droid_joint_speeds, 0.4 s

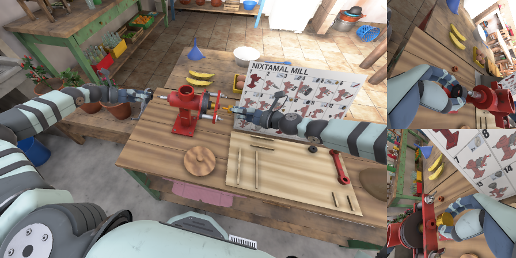R joints 116 38 35 104 -17 -6 48, 549 -38 167, 0 100 0, 70 -1 -71, 24, tips 13 23 104, 20 60 105, 6 60 105, -8 36 47. L joints 101 73 61 83 11 -48 15, 543 307 169, 0 -100 0, -77 0 64, 21, tips 13 -21 105, 21 -55 105, 5 -54 105, -9 -35 47. Torso joints 684. Base. Camera 125 18 606, 56 13 -82, 23 -97 0

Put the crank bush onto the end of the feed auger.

[0.02, -0.03, 0.02, 0.03, 0.03, 0.08, 0.05, 0.89, 0.000, 0.000, 0.000, 0.000, 0.000, 0.000, 0.000, 0.000, 0.000, 0.000, 0.000, 0.000, 0.00, 0.00, 0.00, 0.00, 0.00, 0.00, 0.00, 0.92, 0.000, 0.000, 0.000, 0.000, 0.000, 0.000, 0.000, 0.000, 0.000, 0.000, 0.000, 0.000, 0.000, 0.000, 0.000, 0.000]
